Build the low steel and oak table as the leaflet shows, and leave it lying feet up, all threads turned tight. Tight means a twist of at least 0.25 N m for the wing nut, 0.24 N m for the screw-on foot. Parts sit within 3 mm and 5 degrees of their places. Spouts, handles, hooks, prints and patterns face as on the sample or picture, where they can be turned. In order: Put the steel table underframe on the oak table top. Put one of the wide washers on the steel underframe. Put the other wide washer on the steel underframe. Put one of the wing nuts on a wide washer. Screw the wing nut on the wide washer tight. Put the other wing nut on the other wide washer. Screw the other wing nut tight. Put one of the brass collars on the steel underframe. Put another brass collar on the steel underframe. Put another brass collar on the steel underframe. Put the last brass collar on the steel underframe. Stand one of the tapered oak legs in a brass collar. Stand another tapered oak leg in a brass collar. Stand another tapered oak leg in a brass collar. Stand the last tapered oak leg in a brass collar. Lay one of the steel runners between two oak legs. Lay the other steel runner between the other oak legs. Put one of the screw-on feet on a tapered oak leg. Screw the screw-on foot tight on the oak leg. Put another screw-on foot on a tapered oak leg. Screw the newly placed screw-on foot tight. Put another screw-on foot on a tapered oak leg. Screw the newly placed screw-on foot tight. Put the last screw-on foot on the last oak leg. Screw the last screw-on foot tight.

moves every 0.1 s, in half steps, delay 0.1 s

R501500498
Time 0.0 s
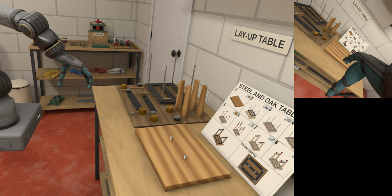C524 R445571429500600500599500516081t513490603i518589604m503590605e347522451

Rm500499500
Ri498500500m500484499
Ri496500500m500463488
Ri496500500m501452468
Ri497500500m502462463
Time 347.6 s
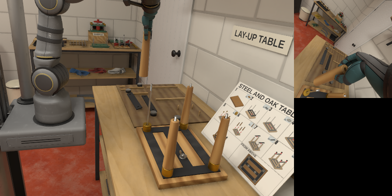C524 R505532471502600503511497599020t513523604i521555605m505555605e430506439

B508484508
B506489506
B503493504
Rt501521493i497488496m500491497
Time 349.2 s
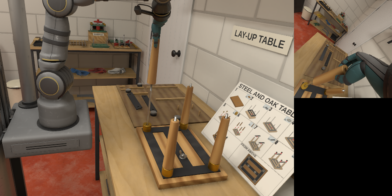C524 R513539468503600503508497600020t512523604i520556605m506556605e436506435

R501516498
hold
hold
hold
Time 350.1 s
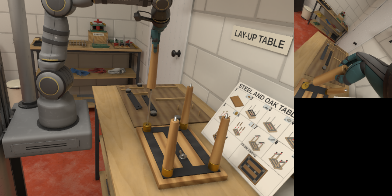C524 R513545468504600503508497600020t512523604i520556605m506556605e435506435

R501604498
R501620498t503521493
R501628498
R501630498
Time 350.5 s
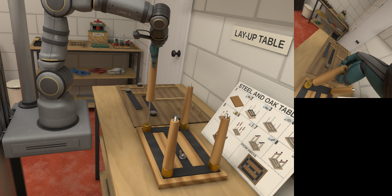C524 R513562468503600503508497600020t512523604i520556605m506556605e435506435

R500620497
R501608498
R500584500
R500564500
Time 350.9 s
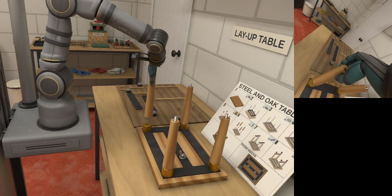C524 R513580468503600503508497600020t513523604i520556605m506556605e440507435

R501544498
R501534498
R501522498
R501516498t502516495i499491497m500493497
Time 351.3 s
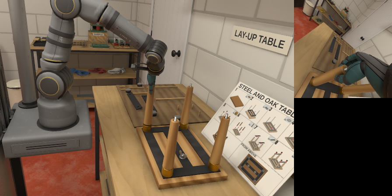C524 R513587468503600502508497600020t513523604i520556605m506556605e442507435

Rt500506499i500497499m500498499
Rt500499500i500501500m500501500
R500502500t500499500
Rt500498500i499502500m500502500
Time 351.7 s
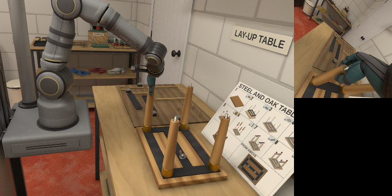C524 R513587468504600502508497600024t513521605i520557605m506557605e442507435

Rt500498500i499502500m500503500
Rt500494500i500506500m500506500
Rt500493500i500507500m500507500
hold
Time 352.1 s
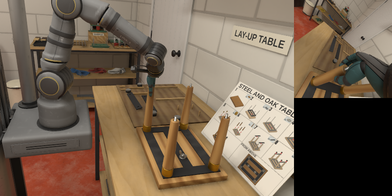C524 R513588468503600502508497600033t513516605i520562605m506562605e442507435

Rt500497500
hold
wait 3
R501488498
R501474498
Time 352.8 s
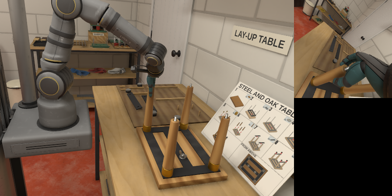C524 R513587468503600502508497600039t513513605i520565605m506565605e442507435

R501452498
R500436500
R500428500
R500428500
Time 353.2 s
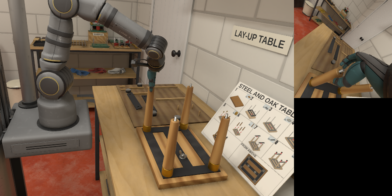C524 R513579468504600502508497600039t513513605i520565605m506565605e439507435

R501440498
R501454498
R503472500
hold
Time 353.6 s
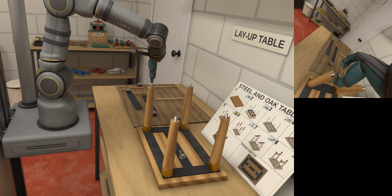C524 R513571468504600502508497600039t513513605i520565605m506565605e437506435

hold
hold
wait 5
R506486505497496500500t500507500i500495500m500495500
R514478509493492502500t500511500i500489500m500489500
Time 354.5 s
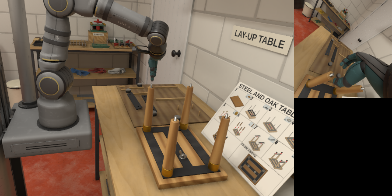C524 R513570468503600502508497600038t513514605i520565605m506564605e437506435

R530496505488486505500t500505500i500498500m500499500
R547528497482480509500t501508498i500497499m500497499
R558568486481478510500t500503500i500497500m500497500
R565596479482476509500t500503500i500497500m500497500
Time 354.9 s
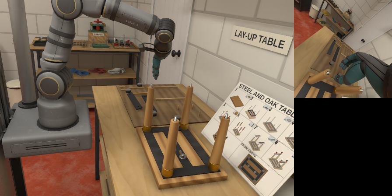C524 R519572468500600495499505600023t513523604i520559605m506559605e446508436

R564616473482478506500t500505499i500496500m499496500
R561624471482480506500t500501500m500497500
R557628470483482504500t500502500m500498500
R554628467483482504500t500506499i500497499m500497499
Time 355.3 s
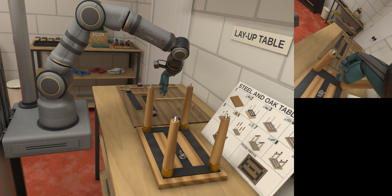C524 R528591464497599485487515598016t513526604i520555605m505555605e463516436

R551630467483482504500t500499500i500500501m500499500
R548628467483482501500t500504499i500498500m500497499
R541620469485484503500t500496501i500500501m500501501
R532608472486486501500
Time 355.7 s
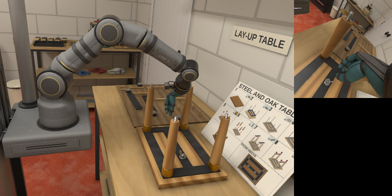C524 R536611458497597476477523595012t513528604i520553605m505553604e476528437

R519584477489490501500
R507562482493492499500
R501536490
hold
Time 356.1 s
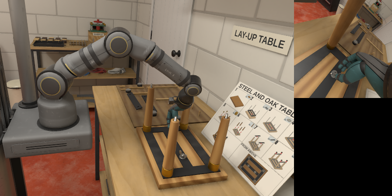C524 R538622455498596471472527592016t513525604i520554606m505554605e481534437

hold
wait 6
R498498499
hold
hold
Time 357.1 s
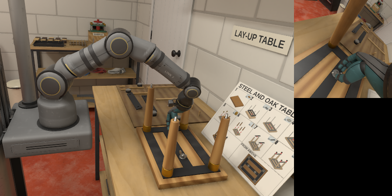C524 R538623455498596471472527592016t513525604i520554606m505554605e481534437

hold
R500510500
R498520499
R498528499
R498532499
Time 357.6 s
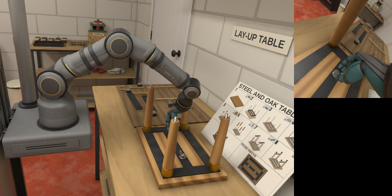C524 R538625455498596471472527592016t513525604i520554606m505554605e482535437

R498532499
R497528500500502500500
R500518500500518500500
R502510501500536500500
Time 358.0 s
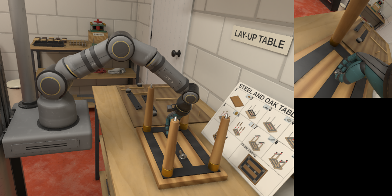C524 R538629455498596471473527592016t513525604i520554606m505554605e483537437

R502504501500550500500
R502500501500556500500
R502500501500558500500
R502500501500556500500
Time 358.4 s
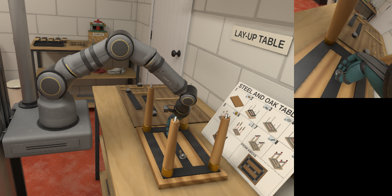C524 R538630455491596472497527596018t512524605i520554606m505555606e481535437

R502500501500540500500
R500500500500524500500
Rm500498500
Rt505503500
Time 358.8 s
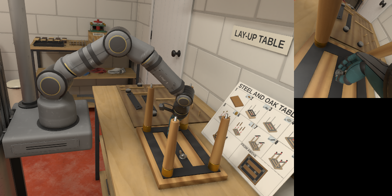C524 R538630455485596475517527595019t509523605i520554606m506555606e480533437

Rm499498499
Rt506504500m499498499
R500500500500504500500t507504499
R500500500500520500500m499497499
R502500501500536500500t508505499
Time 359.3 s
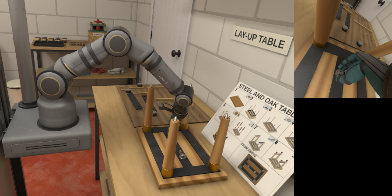C524 R538630455484596475520527594019t509522605i520554606m506555605e480533437

R502500501500534500500
Rt510506499
R501500498t512507499m499496499
Rt513507499
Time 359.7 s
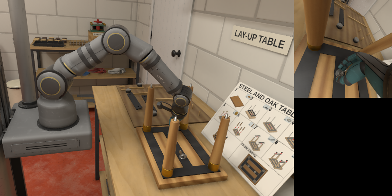C524 R538630456481596478532527591020t507522604i520554606m506556606e479531437

R501500498498504499500t514508499
Rt515509498m498495498
Rt516509498
R500500500500506500500t517509498m498494498
R502500501500522500500t518510498
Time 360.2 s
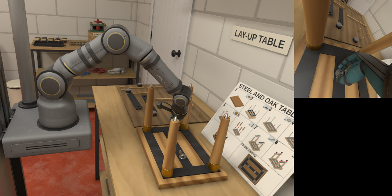C524 R538630456481596478533528590020t507522604i520554606m506556606e479531437

R503500500500538500500t519510498
R503500500498538499500t520511498m498493498
Rt521512497
Rt523512497
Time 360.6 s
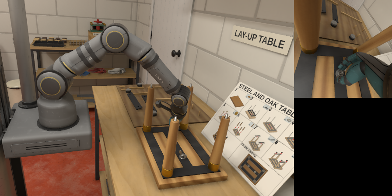C524 R538630456477596481546527584020t505522604i520554606m507556606e478530438

Rt524513496m496492497
Rt525513496m496491497
Rt526514496
R501500498498502499500t528512496i500502500m496492497
R501500498498488499500t529509496i500506500m496496497
R500500500498472499500t529508495m496497497
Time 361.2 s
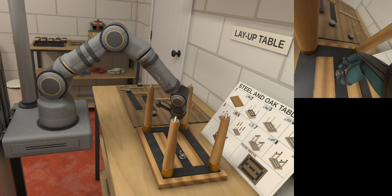C524 R538630456477596481546527585021t505522604i520555606m507557606e478530437

R500500500498456499500m495497497
R498498499498448499500t528508495
R497492500498446499500t526507496m495497498
R497484500498450499500
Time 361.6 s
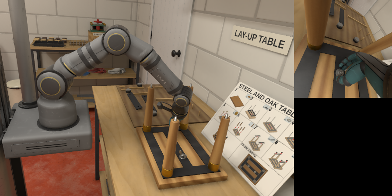C524 R538630455483596476524528593023t512522603i520560606m504557604e480533436

R497466500500462500500t522506496
R497452503501472498500t518506496m498498499
R500454497t493496503
R500462497t484492504m500501500
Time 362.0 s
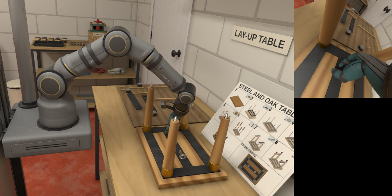C524 R538626455489596473503527596018t534527600i520560606m501556603e479532436

Rt483492504m502503501
R500486500t489495502m503503502
Rt492498501
Rm503501501
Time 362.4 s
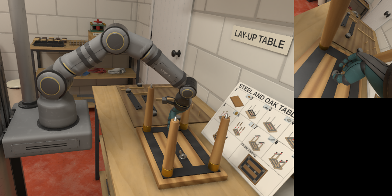C524 R538622455489596473501527596027t517519605i520560606m503559605e478530436

hold
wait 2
Rt500499500i500501500
Rt500493501i499509501m499493495
Rt500483501i497519501m499482482
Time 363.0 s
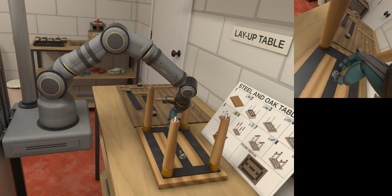C524 R538622455489596473501527596028t513519605i520560606m506559605e478530436

Rt500475499i495523499m499478466
Rt500476497i494520497m499484466
Rt500484497i496513497m500495478
Ri497507498m501499490
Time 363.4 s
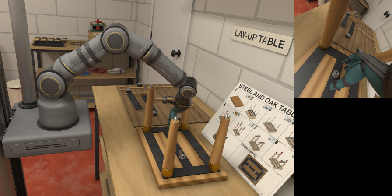C524 R538622455489596473501527596053t513494604i515585605m504536571e478530436

Rm501500495
Rm501500496
hold
hold
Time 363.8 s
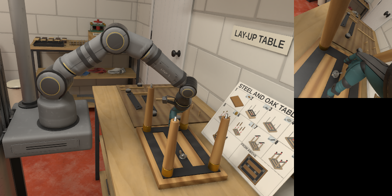C524 R538622455489596473501527596061t513489603i513589604m505537563e478530436

hold
R496482502500504500500t500508501i500493501
R492462504501508498500t500511499i500487496
R485430508504516498500t500514493i500484490
R478402510505524497500t500513487i500487487e442442506
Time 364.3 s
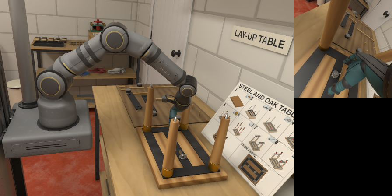C524 R537619456489596474504527596047t513498604i513579603m505537563e476527436

R474380515507532498500t500510488i500494492
R468366520508536496500t500504493i500497495
R466360529508540496500t500503497i500501499
R462360536508542494500t500503501i501496498m500500499
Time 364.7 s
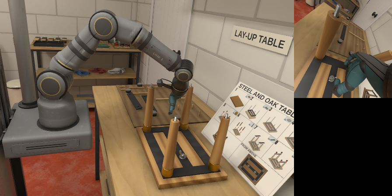C524 R533600458487597479520523595031t513509591i513569592m505537563e463517437

R459366549508546494500t499500500i500499500m499500500
R457378563508548494500t499503500i500496499m500500499
R456396578508550494500t500500499i500501500m500500501
R455416593509550492500i500501500
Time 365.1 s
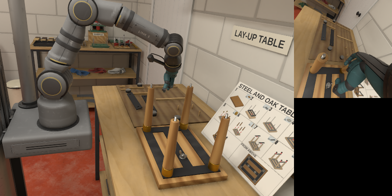C524 R526580466487598486544518588028t513511592i513566591m505537562e447509438

R455444609508550491500
R455470622508548491500
R457500631505544491500
R461522637505542491500m500500499
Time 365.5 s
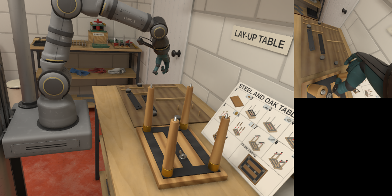C524 R519571484488599493566513574029t513511591i513568591m505537563e437507439

R466544636505536491500
R470560635505534491500
R473570631505530494500
R476578628505528494500
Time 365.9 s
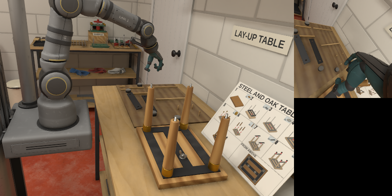C524 R514578505492600496580509559029t513511591i513568591m505537562e440508443

R478582625504528493500
R481588622504526493500
R485592621504526493500
R490598614502526494500
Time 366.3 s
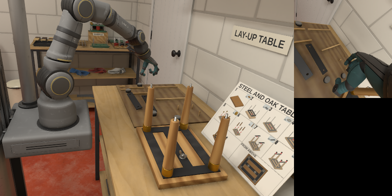C524 R510591525495600499588505547029t513511591i513568591m505537562e447513456

R496604607501524493500
R503612599501524493500
R512618588501522493500
R521624575502520494500
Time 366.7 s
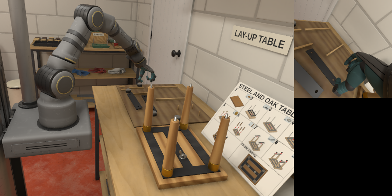C524 R509608542497600499594503535029t513511591i513568591m505537562e451524474

R530622554501516496500
R536614535
R534592518501508498500
R530568507
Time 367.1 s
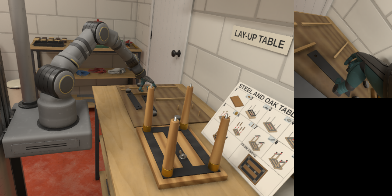C524 R513626551499600499596501528029t513511591i513568591m505537562e454540485

R520540501
R511520499
hold
hold
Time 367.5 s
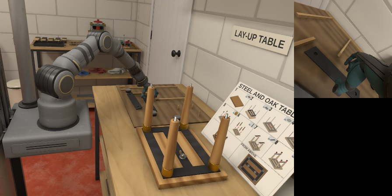C524 R516633552500600500597501526029t513511591i513568591m505537562e455544487

hold
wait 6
R501508498
R500520497
R500528497
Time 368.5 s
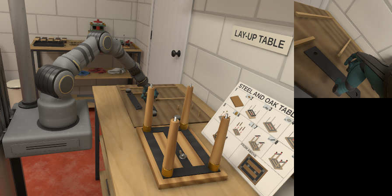C524 R516635552500600500597500526029t513511591i513568591m505537562e455545487

R500532497
R501530498
R501526498
R501518498
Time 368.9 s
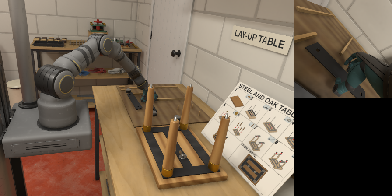C524 R516640552500600500597500526029t513511591i513568591m505537562e456548489

hold
hold
Rt500504499i500497500
Rt500506499i500495500
hold
